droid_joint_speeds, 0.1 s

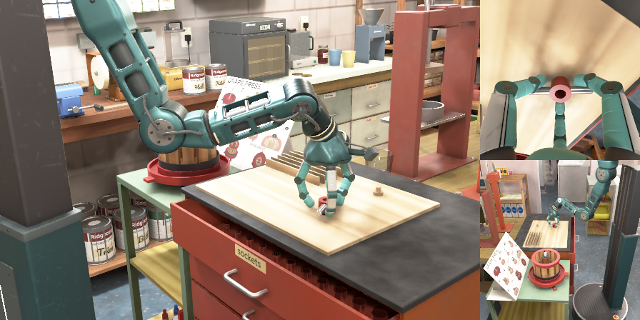R joints 54 15 92 22 -74 146, 374 -335 29, 0 0 -100, -94 33 0, 52, tips 0 -34 152, 30 17 152, -30 17 152. Torso joints 834. Base. Camera -541 -871 481, 73 61 -32, 63 -77 -4

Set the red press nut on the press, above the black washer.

[0.00, 0.00, 0.00, 0.00, 0.00, 0.00, 0.71, 0.000, 0.000, 0.000, 0.000, 0.000, 0.000, 0.000, 0.000, 0.000, 0.000, 0.000, 0.000, 0.00]
